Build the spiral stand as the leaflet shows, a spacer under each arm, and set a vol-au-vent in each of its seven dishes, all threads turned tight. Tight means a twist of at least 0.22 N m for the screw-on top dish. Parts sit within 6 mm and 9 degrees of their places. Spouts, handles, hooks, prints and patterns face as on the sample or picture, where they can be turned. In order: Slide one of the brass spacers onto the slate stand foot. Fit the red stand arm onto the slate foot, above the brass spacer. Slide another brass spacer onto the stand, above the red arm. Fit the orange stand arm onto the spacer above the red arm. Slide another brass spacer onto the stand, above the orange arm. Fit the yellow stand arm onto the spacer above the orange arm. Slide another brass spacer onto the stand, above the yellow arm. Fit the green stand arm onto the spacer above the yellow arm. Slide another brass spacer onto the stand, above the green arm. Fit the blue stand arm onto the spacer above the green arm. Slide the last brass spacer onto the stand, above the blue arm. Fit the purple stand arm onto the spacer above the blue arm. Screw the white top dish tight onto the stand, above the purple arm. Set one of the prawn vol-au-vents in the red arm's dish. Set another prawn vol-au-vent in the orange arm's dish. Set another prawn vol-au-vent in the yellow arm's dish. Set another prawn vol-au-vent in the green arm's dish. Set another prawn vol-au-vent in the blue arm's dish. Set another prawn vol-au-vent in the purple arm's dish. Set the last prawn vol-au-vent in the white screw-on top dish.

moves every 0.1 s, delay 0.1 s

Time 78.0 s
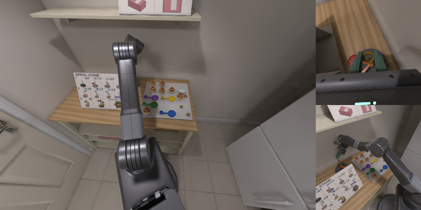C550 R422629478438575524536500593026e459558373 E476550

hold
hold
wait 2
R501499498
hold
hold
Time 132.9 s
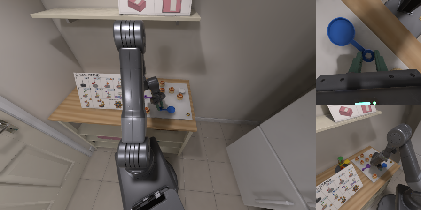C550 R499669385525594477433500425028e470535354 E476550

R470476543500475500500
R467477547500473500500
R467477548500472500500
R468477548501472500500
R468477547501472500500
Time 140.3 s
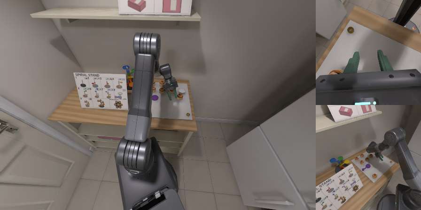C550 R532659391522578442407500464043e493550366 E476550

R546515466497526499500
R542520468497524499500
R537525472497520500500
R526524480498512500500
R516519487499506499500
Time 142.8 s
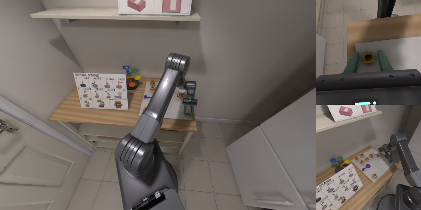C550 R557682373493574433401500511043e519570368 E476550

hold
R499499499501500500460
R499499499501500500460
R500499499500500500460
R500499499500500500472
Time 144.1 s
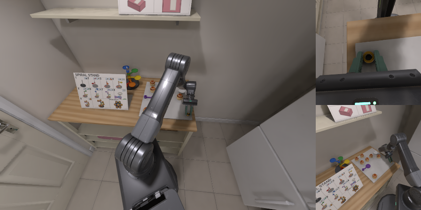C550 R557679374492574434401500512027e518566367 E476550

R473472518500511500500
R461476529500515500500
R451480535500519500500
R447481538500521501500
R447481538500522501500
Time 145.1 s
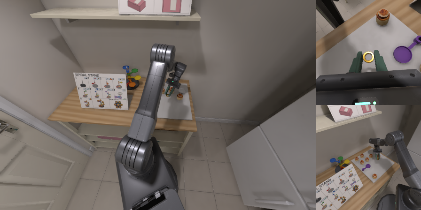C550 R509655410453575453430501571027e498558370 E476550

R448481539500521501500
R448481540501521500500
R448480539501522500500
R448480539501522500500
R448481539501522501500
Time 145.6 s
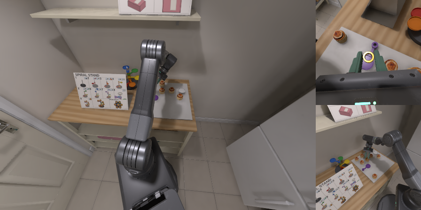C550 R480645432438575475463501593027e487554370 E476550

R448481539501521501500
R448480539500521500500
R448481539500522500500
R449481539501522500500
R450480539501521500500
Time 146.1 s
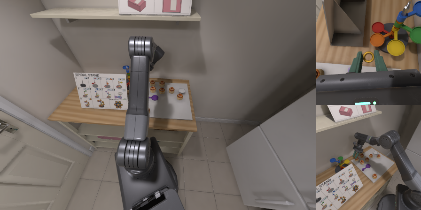C550 R452635454433574500502501600027e474551369 E476550

R450481539501520500500
R450487538501518500500
R453493536501515500500
R463498528501510500500
R476501519501506500500
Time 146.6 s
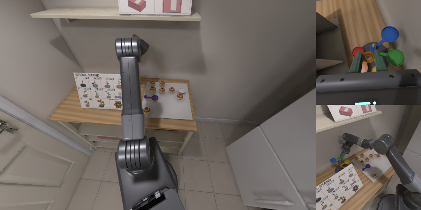C550 R426628474437575521533501595027e461556372 E476550

R489501509
hold
R500499499
hold
R500501499
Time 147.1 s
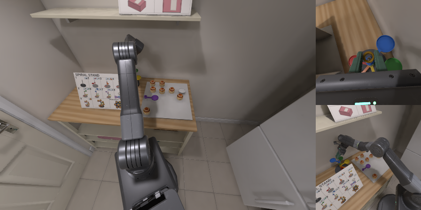C550 R421628478438574524536500593027e459558373 E476550

R500507499
R500513499
R500514499
R500511499
R500509498
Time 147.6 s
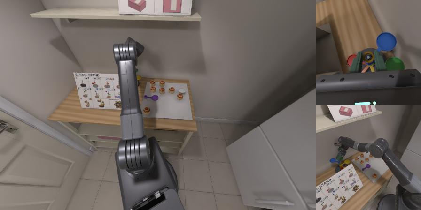C550 R422634478438574524536500593027e459561374 E476550

R500509498
R499511499
R499512499
R500510498
R500506499500500500516
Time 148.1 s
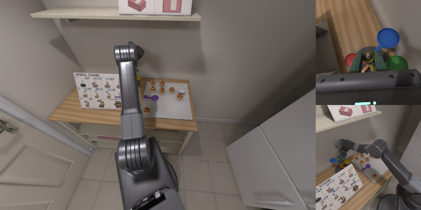C550 R421641478438574524536500593027e458563376 E476550

hold
hold
hold
hold
hold
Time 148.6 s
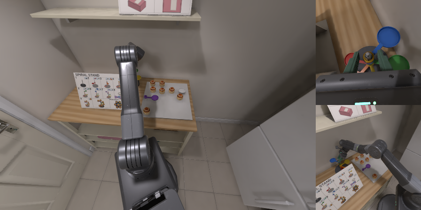C550 R421641478438574524536500593043e458563376 E476550

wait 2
R509494494500499500500
R520490489500496500500
R530490481500489499500
R535496473500482497500
R531505469500476497500
R525515466499471496500
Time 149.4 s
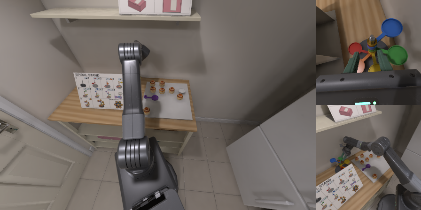C550 R435639469436576511516499599043e467560375 E476550

R521520465499469495500
R520520466500469496500
R520521465501469496500
R521521465501469496500
R520521465501469496500
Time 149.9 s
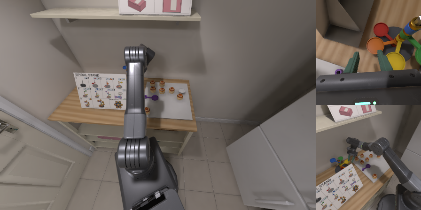C550 R447650451446581477460499592043e469566378 E476550

R520521466502468496500
R521521466503468496500
R521522466503469497500
R522527466503472497500
R522530469503476498500
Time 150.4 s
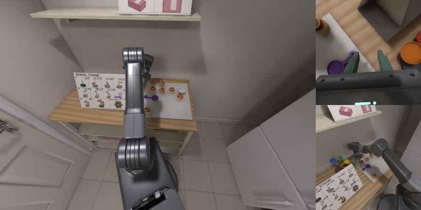C550 R459662433471585456416499554043e466565378 E476550

R517526477502483498500
R511519485501491499500
R504510492500496499500
hold
hold
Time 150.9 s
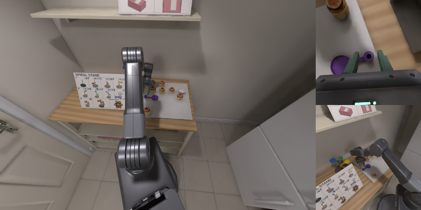C550 R466673424483586453406500534043e465565378 E476550

hold
R500508499
R500516499
R500516499
R500512499
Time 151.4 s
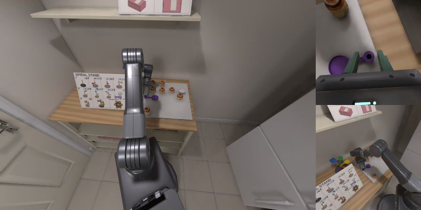C550 R466678424483586453406500534043e465569380 E476550

R500507499
R500504499
hold
hold
R499499498500500500460
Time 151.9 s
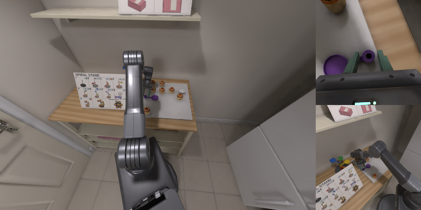C550 R466681424483586453406500534043e465570380 E476550

R499499498500500500460
R499499499500500500460
hold
R500499499501500500470
hold
R500499499500500500500
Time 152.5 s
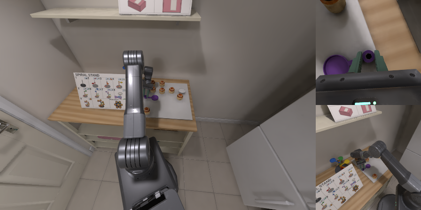C550 R466681424483587453406500534028e465570380 E476550

hold
hold
hold
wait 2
R499487498500497500500
R500472498500494500500
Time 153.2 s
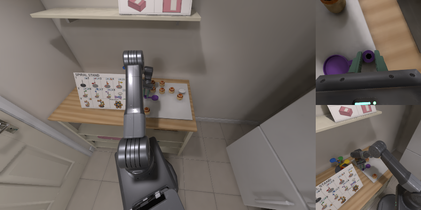C550 R466680424483586453406500534028e465569380 E476550

R500455499500492500500
R500444499500490500500
R500438499500488500500
R500437498500488500500
R500437499500487500500
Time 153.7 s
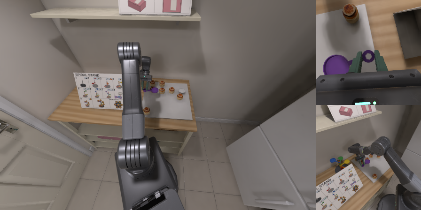C550 R467649424493587451401500514028e463554371 E476550

R499438500500485500500
R496445504502479500500
R492456509504474500500
R489472513506470501500
R487486516507469502500
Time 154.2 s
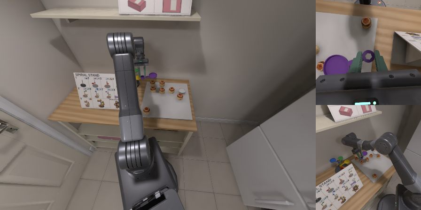C550 R464624427510589456403499477028e457546363 E476550

R486495518507469503500
R486499518507468504500
R486501518506468504500
R485501518505468504500
R484502519503468504500
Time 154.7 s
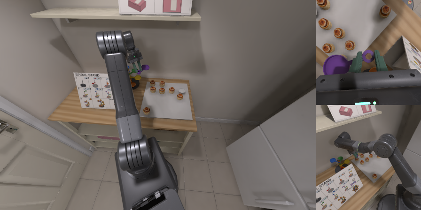C550 R456622439525595480439500421028e450545361 E476550

R485502520502468503500
R485501520502468502500
R484501519501467501500
R484500519501467499500
R484501519501468497500
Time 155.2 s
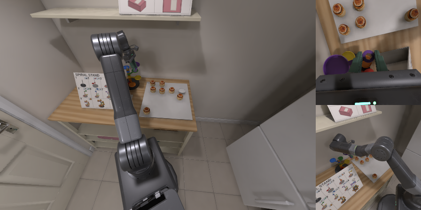C550 R448623449529596497491500400028e445548362 E476550

R485501519501468495500
R484501519501468495500
R483500519503468494500
R484500519504468494500
R483500519505468494500
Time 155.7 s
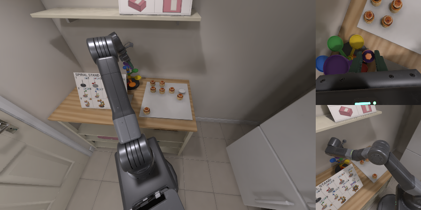C550 R439624461533592519550500414028e439550361 E476550

R482501521505469495500
R478502525505469496500
R475504528505470497500
R477504525504478498500
R483503519502486500500
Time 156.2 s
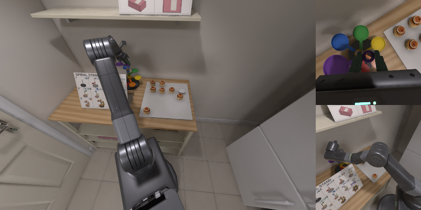C550 R427626474523587543589499455028e436553363 E476550

R491501510501493501500
hold
hold
hold
hold
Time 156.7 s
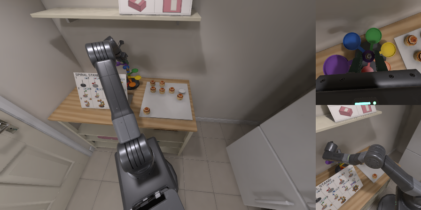C550 R424626478518587547593500463028e436555364 E476550

hold
hold
R501500498
hold
R501499499
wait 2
R500507499
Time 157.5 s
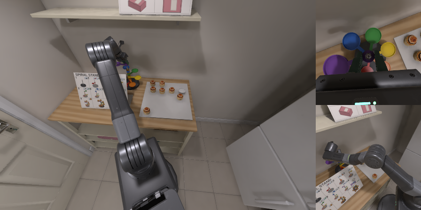C550 R424627478518587547593500463028e436555364 E476550

R500514499
R500515499
R500512499
R501510498
R501509499
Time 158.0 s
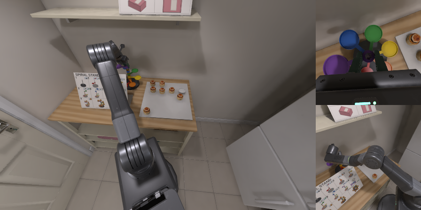C550 R424634478518587547593500463028e435557365 E476550

R501508499
R501506499500500500515
R500503498
hold
hold
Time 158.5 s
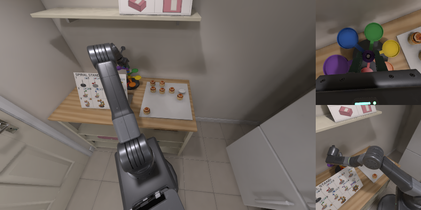C550 R424637478518587547593500463043e435558366 E476550

hold
hold
R497494488500501500500
R495488476499501500500
R502486470498503500500
R515492472497505501540
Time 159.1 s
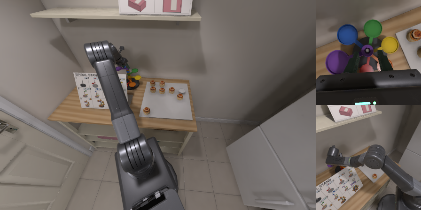C550 R423634472519587546593500462043e436551360 E476550

R532502479496506502540
R547509486495508503540
R553513489494509503535
R553512490495509503500
R553512490495509503500
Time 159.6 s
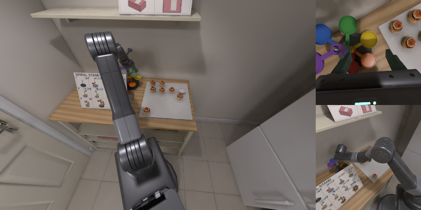C550 R447638462520592534585501448083e447545359 E476550

R553513490495509503500
R553513490495508503500
R553512490495508503500
R552512490495509503500
R552512490496509503500
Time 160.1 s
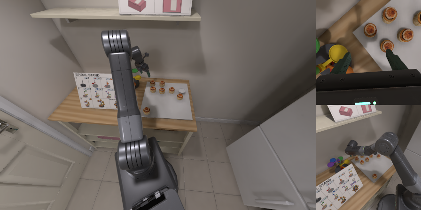C550 R473645458519595523577500436084e461545363 E476550

R552512490496509504500
R552512490496509504500
R551512490496508504500
R551513490496508504500
R551512490497509504500
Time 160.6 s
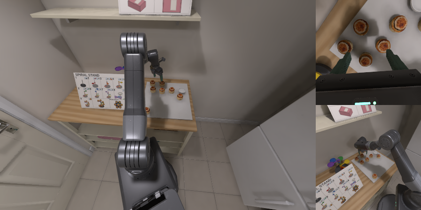C550 R502652453514598512565500424084e477550368 E476550

R551512490497509504500
R551512490497508504500
R551512490497508505500
R550512490497509505500
R550513490497508504500
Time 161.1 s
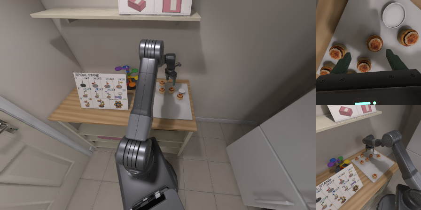C550 R531660448506600505551501414084e494558371 E476550

R548518490497507504500
R543523490498507504500
R532523492
R520519494500502501500
R508510497
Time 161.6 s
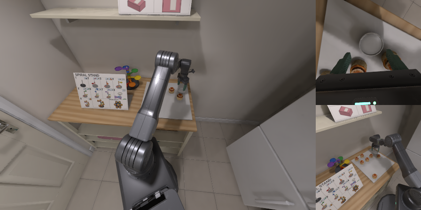C550 R553671443500600500542500409084e508571374 E476550

R502503498
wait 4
R499498499
hold
hold
hold
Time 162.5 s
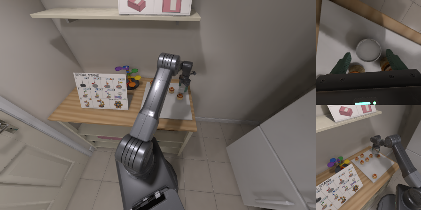C550 R554673443500600500541500409084e509572374 E476550

R498507498
R498515497
R499515498
R500511498
R499507498
R499503499
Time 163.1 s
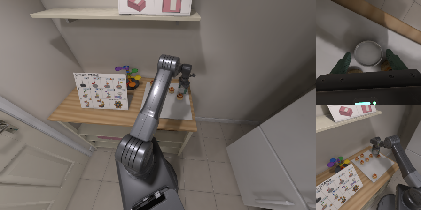C550 R554680442500600500541500409084e509575375 E476550

hold
hold
R500499498500500500496
hold
R499499499500500500496
R499499499500500500496
